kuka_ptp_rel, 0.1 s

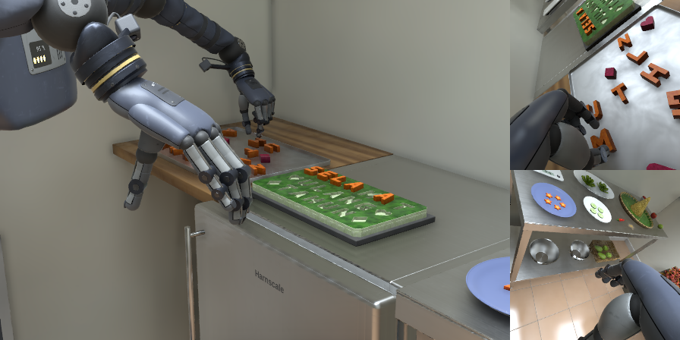R joints -6 104 2 122 75 -49 43, 473 -386 252, 0 0 -100, 100 0 0, 96, tips 15 -12 123, 21 106 124, 4 106 125, -13 107 122, -28 104 102. L joints 23 87 -69 43 165 -67 -113, 307 705 46, 0 0 -100, -77 63 0, 15, tips 15 -26 124, 15 -68 126, 7 -44 74, -9 -40 66, -21 -39 59. Torso joints 773. Base. Camera 696 -1068 510, -20 93 -30, 98 21 -2

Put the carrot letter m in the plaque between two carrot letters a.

L: PTP_REL {A1 -0.14, A2 -0.33, A3 0.13, A4 -0.37, A5 -0.03, A6 -0.04, A7 -0.13}
L: GRIP(26.7)
L: SET_thumb({thumb_x 0.0, thumb_y 2.0, thumb_z 0.0})
L: SET_index({index_x 0.0, index_y -2.0, index_z 0.0})
